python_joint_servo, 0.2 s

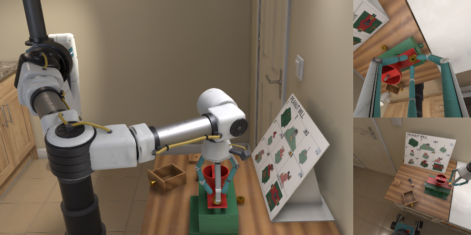R joints 67 66 -69 92 -91 85 -3, 509 -315 141, 1 18 -98, -89 -45 -9, 30, tips 0 -21 200, 19 11 199, -19 11 200. Torso joints 463. Camera 430 -1231 779, -2 92 -40, 100 0 -6
arm.servo_j([1.166, 1.148, -1.212, 1.614, -1.584, 1.481, -0.047])
arm.gripper.move(0.030)
arm.move_thumb(0.000, -0.021, 0.200)
arm.move_index(0.019, 0.011, 0.199)
arm.move_middle(-0.019, 0.011, 0.200)
torso.move(0.463)

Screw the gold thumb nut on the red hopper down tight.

arm.servo_j([1.166, 1.148, -1.212, 1.614, -1.585, 1.481, -0.045])
arm.gripper.move(0.019)
arm.move_thumb(0.000, -0.017, 0.199)
arm.move_index(0.015, 0.008, 0.198)
arm.move_middle(-0.014, 0.008, 0.199)
